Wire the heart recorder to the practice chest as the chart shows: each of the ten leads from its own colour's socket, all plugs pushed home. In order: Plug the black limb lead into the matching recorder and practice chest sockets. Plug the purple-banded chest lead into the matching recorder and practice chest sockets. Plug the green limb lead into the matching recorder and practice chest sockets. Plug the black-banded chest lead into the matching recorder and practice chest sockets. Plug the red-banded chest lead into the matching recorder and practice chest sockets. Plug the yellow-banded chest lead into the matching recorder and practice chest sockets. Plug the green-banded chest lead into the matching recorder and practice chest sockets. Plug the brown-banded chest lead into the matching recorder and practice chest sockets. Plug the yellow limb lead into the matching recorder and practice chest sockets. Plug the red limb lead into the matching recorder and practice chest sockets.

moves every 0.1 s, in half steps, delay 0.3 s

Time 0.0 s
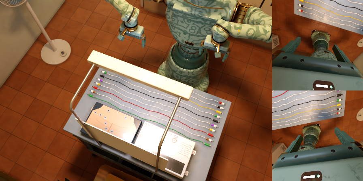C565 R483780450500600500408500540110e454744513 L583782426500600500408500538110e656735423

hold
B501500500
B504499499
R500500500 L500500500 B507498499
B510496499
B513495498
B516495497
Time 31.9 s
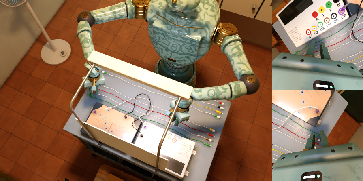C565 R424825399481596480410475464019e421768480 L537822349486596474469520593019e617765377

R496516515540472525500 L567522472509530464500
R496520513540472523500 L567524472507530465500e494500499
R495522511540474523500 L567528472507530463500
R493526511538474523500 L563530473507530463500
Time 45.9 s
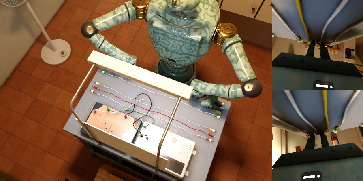C565 R439856463433567532457500410013e424777472 L606856384568566468543500590013e624779378

hold
R499472496 L498478500
R498442488498502500500 L494454499500498502500
R496416468489508495500 L486438498499496504500
R494400444481516491500 L475430495497494508500
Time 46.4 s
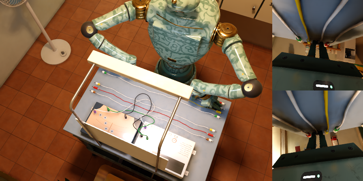C565 R439853462433567532457500410012e423775473 L606854384568567468543500590012e624777378

R492404426472522486500e495442539 L462434491496488517500
R490414415466526485500e491462538 L456444488494482527500e524464513
R489426411461528483500 L454456486492480531500
R492438412459528482500 L454466486492480531500
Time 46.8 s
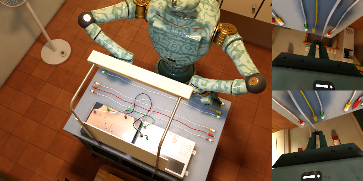C565 R437834451441576528447491416012e422760479 L600840383564571470538505592012e625765379

R489446411457528482500 L447470485493480533500
R490456413459528482500 L448474487493480533500
R492462412459528482500 L447478485491478534500
R492470414459528482500 L445484483491478536500
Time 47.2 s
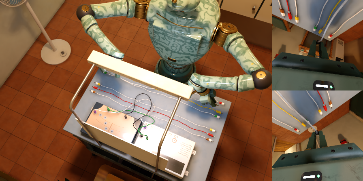C565 R435820434455588517430478432012e422757483 L591832380551582475523516596012e629761381

R490476417457528482500 L443486482493478535500
R490480417457528482500 L441488482491478536500
R491486420459526482500 L439490482491478538500
R493490420457528480500 L435492481491478540500
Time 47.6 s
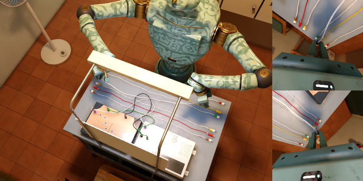C565 R433812412471596493413471461012e422758482 L576827376529593477498525597013e631761381

R491498424457528482500 L432494479489476540500
R491504424457528482500 L430496477489474540500
R492510426457528482500 L426498474490474542500
R494516428459528482500 L421502473488474544500
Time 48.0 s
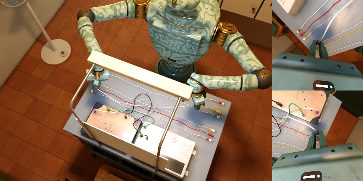C565 R430810395480593469404476489012e421762481 L562825372506596474473526593013e631763381

R495522434461526481500 L417504471488474544500
R494530442463524483500 L415504470488474544500
R497540450470520488500 L408506466488472544500
R500550458479514493500 L404510463488472544500
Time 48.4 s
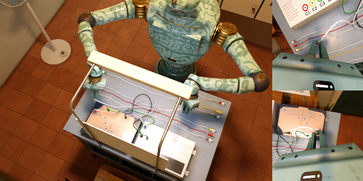C565 R428812380483584449402488512012e421767479 L547825367485593468450521584013e628766380

R502558471489506495500 L401514459488476542500
R504562485 L403514459489480538500
R508558501 L416514463491486523500
R510550515 L429514468495494511500
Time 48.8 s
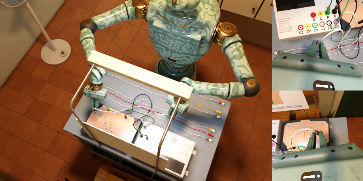C565 R427821370482575436404500526012e422776476 L526827359464582456429506570013e619774377

R511538521e495510509 L446512473
R511526521 L460510477
R508516517 L476508485
R506508511 L487504492
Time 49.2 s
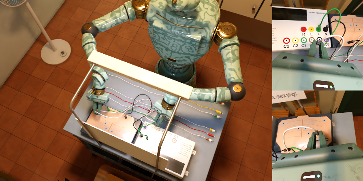C565 R429833370482574435404500526012e423782475 L508830351456575450423497564012e606781375

R503502508
L500500500
hold
hold
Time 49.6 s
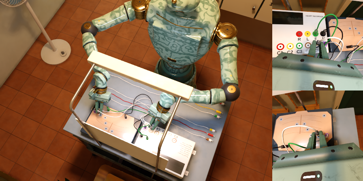C565 R430836373482574435404500526012e422783477 L503831348456574450423497564013e600783375

hold
R502502502 L500502502498500498500
R504506501 L498506502
R504508501 L498508500498500498500
R502510502 L500510500498500498500
R500510502 L500510502
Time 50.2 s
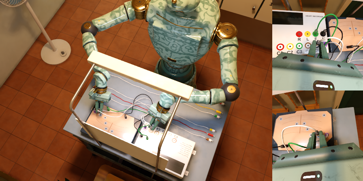C565 R431836374482574435404500526012e422783477 L503832348456574449423499564013e599783376

R500510502 L500510502
R500510502 L502510502
R500510502 L502510502
R502510502 L500512500
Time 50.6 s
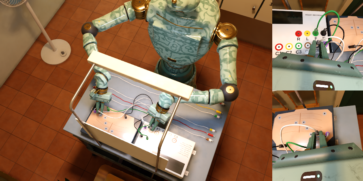C565 R431839374482574435403500526012e422784477 L502834348457574448423500564012e598784376

R500514502 L500514500
R500518502 L500516500
R500518502 L500514500
R500518502 L500518500
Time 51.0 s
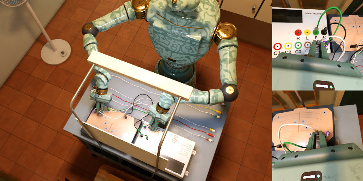C565 R431840374482574435404500526012e422785477 L503836348457574448423500564012e598786376

R500522502 L500522500
R500526500 L500526500
R500526500 L498524500
R500520502
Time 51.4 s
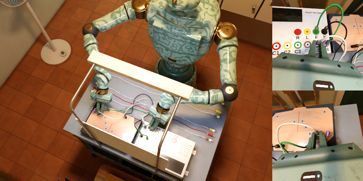C565 R431842374482573434404500526012e422786477 L503837349456573447423500564012e599787376

hold
hold
hold
hold
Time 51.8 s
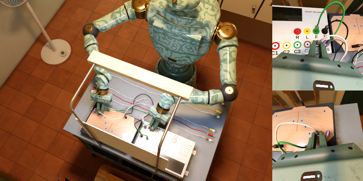C565 R431843374482573434404500526012e423787477 L503838349456573447423500564013e599788376

R502512502 L500512502
R502506502504500497510 L500504502504500497510
R502504502504500497507 L500504502504500497507
hold
L500496502
R501496504 L503494504
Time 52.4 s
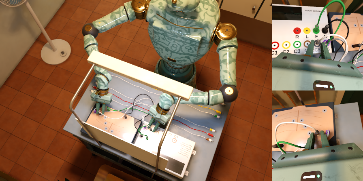C565 R431844374482574435404500526022e422787477 L503839349457574448423500564022e599788376

R502480518 L512478512
R507458535502500502500 L526458525500502498500
R515440563506496503500 L553444545503504492500e544454496
R522432588513490506500 L575438558504508485500e558440498
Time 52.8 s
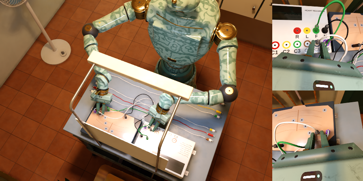C565 R431842375483574435404500526019e422786479 L504837350457574448423500564020e600787376

R524444598526482513500 L590448562508516473500
R522462598537476517500 L595466559511524462500
R521476592539472519500 L590480552512526458500
R518484586541472518500 L589490546512526456500
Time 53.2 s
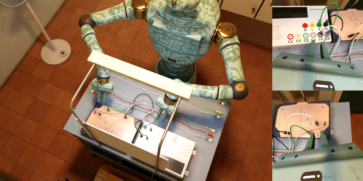C565 R435830390483578440402495521019e419780487 L516825359460578451427505568020e608778375

R516492583541472518500 L587496544512526456500
R517496580541472518500e502470500 L583500543512524458500
R517500576541474518500 L580504539512524458500
R515504575541474518500 L582508537512526456500
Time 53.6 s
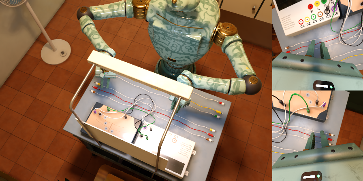C565 R440825410481590461402478497019e417772494 L537822370478590463446520582020e619768377

R515508575541472518500 L582512537512526456500
R512508573541472518500 L580516535512524456500
R512512569541474520500 L577518534512524456500
R511516567539474521500 L575518532512526456500
